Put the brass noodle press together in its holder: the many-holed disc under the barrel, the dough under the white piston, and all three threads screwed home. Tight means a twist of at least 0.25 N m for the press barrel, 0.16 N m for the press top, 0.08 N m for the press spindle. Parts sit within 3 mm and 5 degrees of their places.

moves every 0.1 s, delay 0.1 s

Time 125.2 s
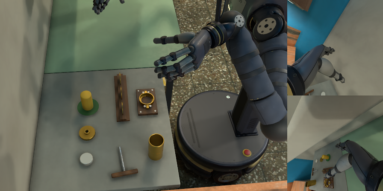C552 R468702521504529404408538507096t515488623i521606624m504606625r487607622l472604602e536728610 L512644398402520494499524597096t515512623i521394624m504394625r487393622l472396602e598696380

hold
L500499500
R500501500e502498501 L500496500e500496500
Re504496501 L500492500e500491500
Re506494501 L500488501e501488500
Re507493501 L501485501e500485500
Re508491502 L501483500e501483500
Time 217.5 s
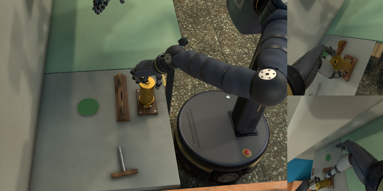C552 R468702521504529404408538507096t515488623i521606624m504606625r487607622l472604602e545717611 L507734451500600500590500457063t515493624i524415625m506414625r490460566l479461559e581660384

L499500500500458500500
L499500501500452500500e466504515
L499500501500447500500
L500500501499444500500e451507530
L500501501499443499500
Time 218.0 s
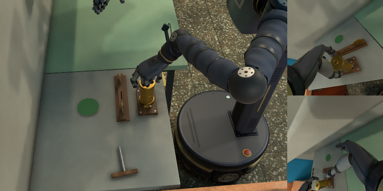C552 R468702521504529404408538507096t515488623i521606624m504606625r487607622l472604602e545717611 L507734451500600501588500548063t515493624i524415625m507414625r490460566l479461559e562665394

L500500501499454499500e464507529
L501500501499477499500
hold
hold
hold
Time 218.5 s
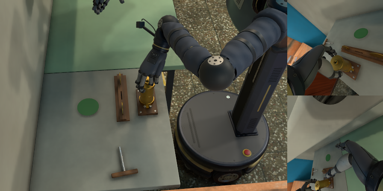C552 R468702521504529404408538507096t515488623i521606624m504606625r487607622l472604602e545717611 L507734451500600500552500586063t515493624i524415625m507414625r490460566l479461559e552667401

hold
Lt500496500i500504500m500503500
L500500500500501500500t500495500i500505500m500505500
Lt500495500i500505500m500505500
L500500499500501500500t500495500i500505500m500505500
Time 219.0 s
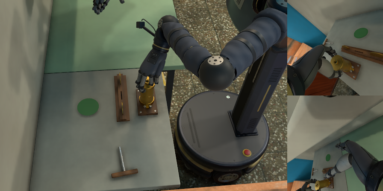C552 R468702521504529404408538507096t515488623i521606624m504606625r487607622l472604602e545717611 L507734451500600500552500585057t515489624i524418625m506418625r490460566l479461559e552667401

L500500500500502500500t500501500i499500500m500501500
L500500500500506500500t500492500i499503500m500503500r500499499
L500500500500525500500t501483498i499507499m500506498r500500497l500500498
L501500500500545500500t501477497i500511499m500510498e533491472
L501500500500555500500r500500497l501500497
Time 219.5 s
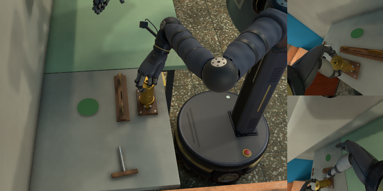C552 R468702521504528404408538507096t515488623i521606624m504606625r487607622l472604602e545717611 L507734451500600500567500574053t515487625i523419625m506420625r490460565l479461559e556666398

L501500500501556500500t501477496i499512499m500512498r500500497
L501499500501551500500t501478496r500500497l501499498e543493478
Re500498500 L501499500501545500500r500500497l500500498e531488486
L500500500501540500500
L501500500501534500500i499513498r500499497l500500498
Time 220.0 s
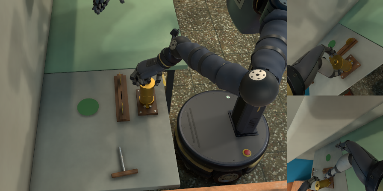C552 R468702521504529404408538507096t515488623i521606624m504606625r487607622l472604602e545717611 L507734451501600499598499478052t515486624i524419625m506420625r490460560l479460555e579660384

L501500500501530500500
L500500500500529500500e501490500
L500500500500528500500r499499499l500499498
L500499500500528500500e495505502
L501499500500529500500
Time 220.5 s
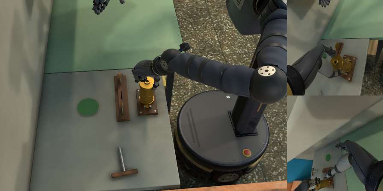C552 R468702521504529404408538507096t515488623i521606624m504606625r487607622l472604602e544717611 L507734451500600500571500429052t515486624i524420625m506420625r490459557l479459552e579659384

L501500500500529500500i499512499r500499499l500499499
L501500500500532500500
L501499500500539500500
L500500500500545499500
L500500500500551500500e462506521
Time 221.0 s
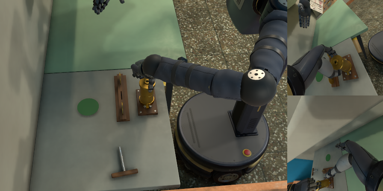C552 R468702521504529404408538507096t515488623i521606624m504606625r487607622l472604602e545717611 L507734450500600500522500402052t515486624i524420626m506420625r490458556l478458551e573663387

L501500501500555500500
L501499501500557500500e458501531
L501499500499557500500
L501499500499557500500
L501499500499554500500e470496531
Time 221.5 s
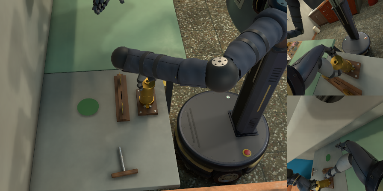C552 R468702521504529404408538507096t515488623i521606624m504606625r487607622l472604602e545717611 L507734451500600501427500431052t515487624i524420626m506420626r490458556l478458551e553666401

L500499500499535500500
L500499500499513500500
hold
hold
Lt500481497i499509499m499508498r500499500
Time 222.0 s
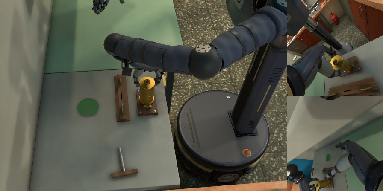C552 R468702521504529404408538507096t515488623i521606624m504606625r487607622l472604602e545717611 L507734451501600501403501478052t516487624i524421626m507421626r490458556l478458551e544665410

L501499500499499500500t500493500i500503500m500503500
Lt500501500i500499500m500499500r500501500
L501499500500494501500t500502500i500498500m500498500r500501500
L500500500500475501500t501502500i500497500m500497500
L500500499500454500500t501503500i500496500m500496500e522502475
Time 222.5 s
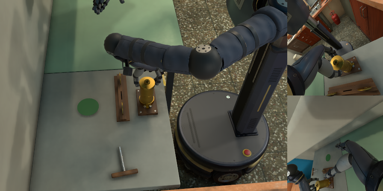C552 R468702521504529404408538507096t515488623i521606624m504606625r487607622l472604602e545717611 L507734451500600500404500474056t515490624i524419626m506419626r490458556l478458551e545665409

L501500499500445500500t500503500i500496500m500495500r500502502l500501501
L501499499501443500500r500501506l501502505e538499466
L501500500501442500500t500501500r500501506l500501504
L500500500500443501500l500501503
Re500501500 L500500500500448501500r500500502l501502503e539493477
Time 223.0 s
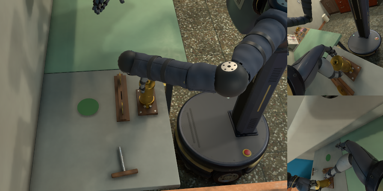C552 R468702521504529404408538507096t515488623i521606624m504606625r487607622l472604602e545717611 L507734450501600499480499402064t515493625i524414626m506414626r490460562l478460555e567665390

L500499500501452501500t500499500r500500502l501502503
L500499501501457501500r500500502e526486488
L500500501500465501500r500500502
L500500500500470500500r500500502l500499501
L501500500501471500500m500501500
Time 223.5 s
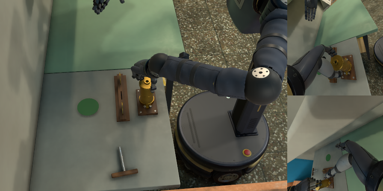C552 R468701521504529404408538507096t515488623i521606624m504606625r487607622l472604602e545717611 L507734450500600499552499415063t515492624i524414626m506414626r490460565l479462558e577659385

L501499500500471500500l500499501e508500497
L501500501500471500500l500500501
L500500500500470500500
L499499500500470500500
L499500500500466500500
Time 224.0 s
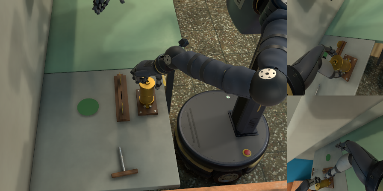C552 R468701521504529404408538507096t515488623i521606624m504606625r487607622l472604602e545717611 L507734451501600500589500455063t515492624i524414626m506414626r490460566l479461559e581660384

L499500500500459501500
L499500501499454501500e468504514
L499500501499448500500
L499500501500444500500e451506529
L500500501500443499500
